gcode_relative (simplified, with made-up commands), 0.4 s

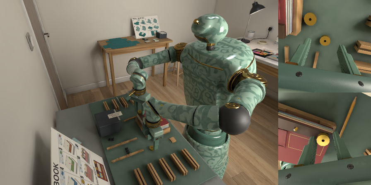R 502 -59 96, 1 0 -100, 54 -84 0, 34. L 528 139 58, 0 -1 -100, 1 100 -1, 55. Base. Camera 799 627 699, -33 -77 -54, -91 41 -2

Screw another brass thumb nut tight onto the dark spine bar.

T1 G91 G1 X0.1 Y0.0 Z-0.3 A-0.3 B0.3 C1.3 S0.3
